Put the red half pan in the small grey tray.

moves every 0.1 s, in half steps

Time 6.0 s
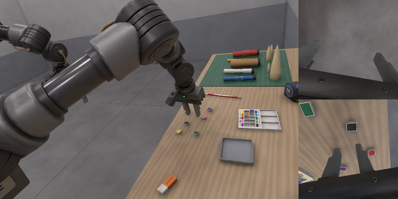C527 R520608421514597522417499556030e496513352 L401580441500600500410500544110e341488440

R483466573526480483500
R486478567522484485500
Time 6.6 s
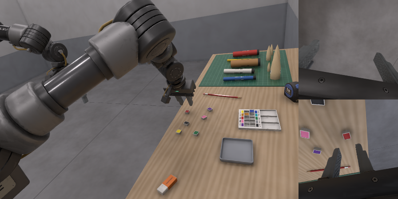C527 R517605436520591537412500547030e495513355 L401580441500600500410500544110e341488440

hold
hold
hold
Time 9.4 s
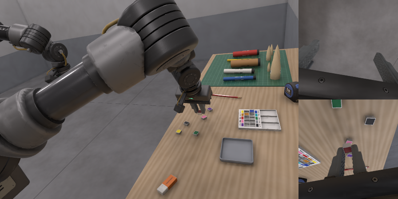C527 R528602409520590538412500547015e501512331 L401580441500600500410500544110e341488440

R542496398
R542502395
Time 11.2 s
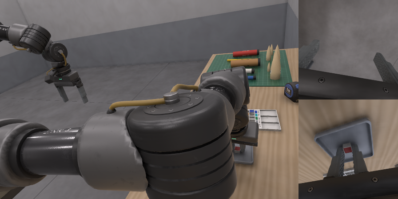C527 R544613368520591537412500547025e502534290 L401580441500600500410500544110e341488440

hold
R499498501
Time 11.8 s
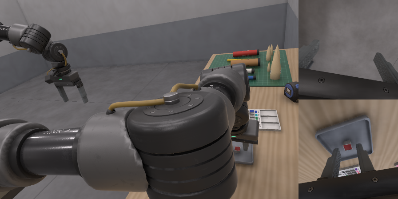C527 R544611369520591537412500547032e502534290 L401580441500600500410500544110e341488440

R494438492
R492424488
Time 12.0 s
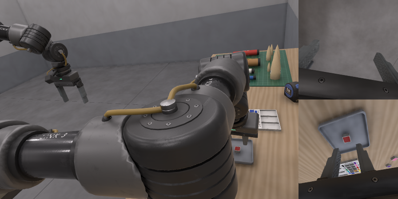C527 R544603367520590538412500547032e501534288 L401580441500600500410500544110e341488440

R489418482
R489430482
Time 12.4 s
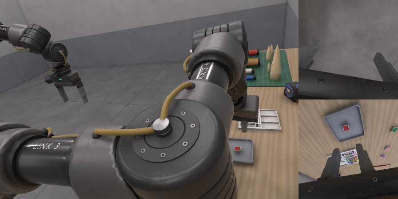C527 R542590364520590538412500547032e500535286 L401580441500600500410500544110e341488440

hold
hold
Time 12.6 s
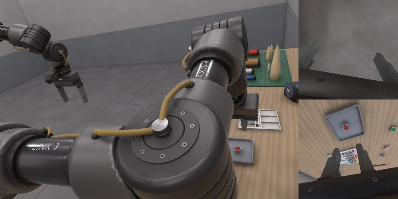C527 R542590364520591538412500547032e500535285 L401580441500600500410500544110e341488440

R500500500
hold
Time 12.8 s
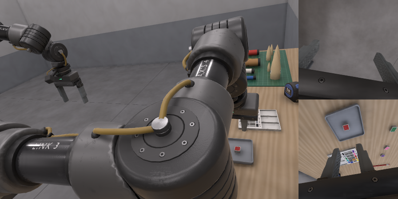C527 R542590364520591537412500547032e500535285 L401580441500600500410500544110e341488440

hold
hold
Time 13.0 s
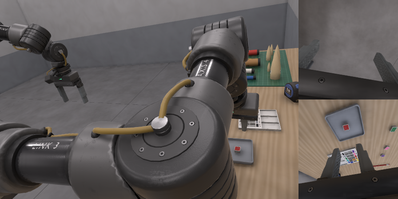C527 R542590364520591537412500547032e500535286 L401580441500600500410500544110e341488440

hold
hold
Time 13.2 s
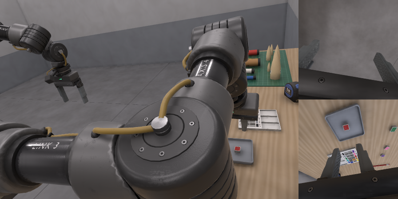C527 R542590364520591537412500547032e500535286 L401580441500600500410500544110e341488440

hold
hold
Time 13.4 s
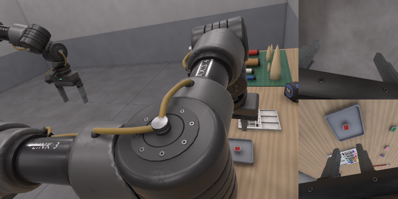C527 R542590364520591537412500547032e500535286 L401580441500600500410500544110e341488440

done
